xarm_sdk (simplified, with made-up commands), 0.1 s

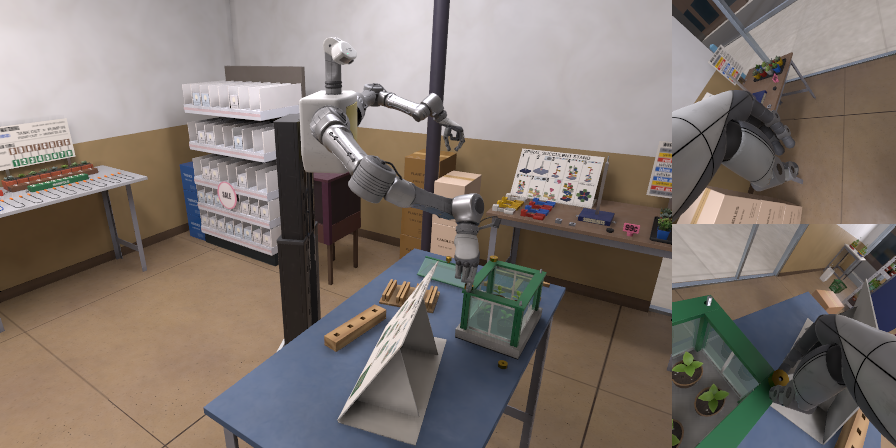R 561 -496 183, 1 1 -100, -6 -100 -1, 8, tips 16 34 134, 17 68 135, 7 47 71, -11 45 62. L 522 457 385, 0 0 -100, -98 -19 0, 18, tips 16 -34 134, 26 -68 135, 7 -68 135, -11 -44 71. Base. Camera 441 -1721 851, -21 91 -37, 98 21 -2
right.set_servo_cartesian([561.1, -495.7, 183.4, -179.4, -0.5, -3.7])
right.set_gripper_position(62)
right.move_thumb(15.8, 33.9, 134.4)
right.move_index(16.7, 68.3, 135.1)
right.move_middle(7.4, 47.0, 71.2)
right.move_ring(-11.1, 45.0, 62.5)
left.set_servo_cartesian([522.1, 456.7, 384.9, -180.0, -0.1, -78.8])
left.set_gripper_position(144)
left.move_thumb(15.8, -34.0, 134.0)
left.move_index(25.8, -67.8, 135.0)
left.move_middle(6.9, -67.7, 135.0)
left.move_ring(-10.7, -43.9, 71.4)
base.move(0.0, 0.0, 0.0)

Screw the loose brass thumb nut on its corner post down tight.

right.set_servo_cartesian([561.8, -495.3, 183.6, -179.8, -0.1, -16.4])
right.set_gripper_position(0)
right.move_thumb(17.9, 54.7, 127.7)
right.move_index(19.7, 49.9, 129.1)
right.move_middle(7.4, 47.5, 68.2)
right.move_ring(-11.1, 45.7, 60.9)
left.set_servo_cartesian([522.8, 456.8, 384.6, -180.0, -0.1, -78.8])
left.set_gripper_position(146)
left.move_thumb(15.7, -33.9, 134.0)
left.move_middle(6.9, -67.8, 135.1)
left.move_ring(-10.7, -43.9, 71.6)
base.move(0.0, -0.1, 0.0)
